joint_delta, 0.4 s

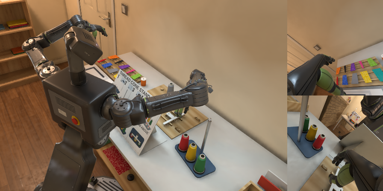R joints 103 44 -121 74 128 -103 -144, 434 -320 119, -1 0 -100, -98 22 1, 34, tips 15 23 124, 24 72 126, 6 72 126, -10 40 66, -21 39 60. L joints 100 73 -76 104 71 -67 33, 544 370 330, 26 0 -96, -96 1 -26, 96, tips 15 12 123, 21 -106 124, 4 -106 125, -13 -107 122, -28 -104 102. Torso joints 447. Base. Camera -518 -681 1008, 66 43 -61, 56 -83 2

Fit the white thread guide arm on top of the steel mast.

R426379523395555568574502t500499500i500500500m500501500r500500501l500500500 B500500500
